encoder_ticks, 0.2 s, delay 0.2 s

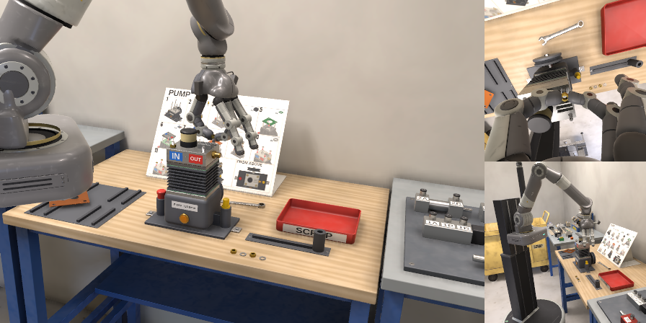R joints 4 28 36 114 -41 54 94, 501 205 1004, 2 -4 -100, 50 -86 5, 7, tips 0 -17 157, 30 98 175, 0 13 159, -30 98 175. Torso joints 821. Base. Camera 46 -879 1354, 42 85 -33, 90 -43 4
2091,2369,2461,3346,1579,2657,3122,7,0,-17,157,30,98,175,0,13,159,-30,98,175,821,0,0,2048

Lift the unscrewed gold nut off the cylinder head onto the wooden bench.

2117,2321,2475,3333,1613,2711,3072,0,0,-9,153,30,94,177,0,1,153,-30,94,176,821,0,0,2048
